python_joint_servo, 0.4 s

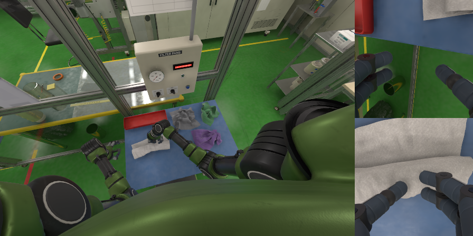R joints -35 2 87 36 -69 119, 392 73 884, -5 0 -100, 0 -100 0, 15, tips 0 -17 145, 12 15 146, -12 15 147. L joints 30 -10 104 -1 -108 -34, 398 348 912, 47 -14 -87, -88 0 -47, 51, tips 0 35 145, 12 -33 146, -12 -33 146. Torso joints 787. Base. Camera 95 -14 1773, 45 -11 -88, -23 -97 0
right.servo_j([-0.609, 0.033, 1.510, 0.622, -1.202, 2.072])
right.gripper.move(0.015)
right.move_thumb(0.000, -0.017, 0.145)
right.move_index(0.012, 0.015, 0.146)
right.move_middle(-0.012, 0.015, 0.147)
left.servo_j([0.520, -0.173, 1.819, -0.013, -1.883, -0.602])
left.gripper.move(0.051)
left.move_thumb(0.000, 0.035, 0.145)
left.move_index(0.012, -0.033, 0.146)
left.move_middle(-0.012, -0.033, 0.146)
torso.move(0.787)
base.move(0.000, 0.000, 0.000)

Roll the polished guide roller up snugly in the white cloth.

right.servo_j([-0.695, 0.081, 1.441, 0.587, -1.113, 2.109])
right.move_index(0.012, 0.016, 0.147)
left.gripper.move(0.052)
left.move_index(0.012, -0.034, 0.146)
left.move_middle(-0.012, -0.033, 0.147)
